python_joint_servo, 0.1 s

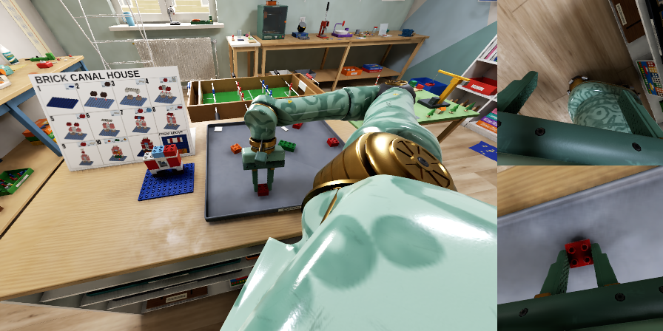R joints 123 99 -118 136 -113 103 -123, 298 -346 827, -20 25 -95, 78 62 0, 30. L joints 30 44 -40 121 86 -123 92, 396 240 666, 0 0 -100, 0 -100 0, 110. Torso joints 196. Base. Head -58 46. Camera 174 -68 1229, 37 -59 -72, -85 -53 0
right.servo_j([2.149, 1.722, -2.053, 2.381, -1.968, 1.796, -2.150])
right.gripper.move(0.030)
left.servo_j([0.517, 0.770, -0.689, 2.117, 1.506, -2.151, 1.613])
left.gripper.move(0.110)
torso.move(0.196)
base.move(0.000, 0.000, 0.000)
head.move(-1.012, 0.803)

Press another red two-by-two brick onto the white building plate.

right.servo_j([2.148, 1.721, -2.054, 2.380, -1.969, 1.794, -2.149])
right.gripper.move(0.019)
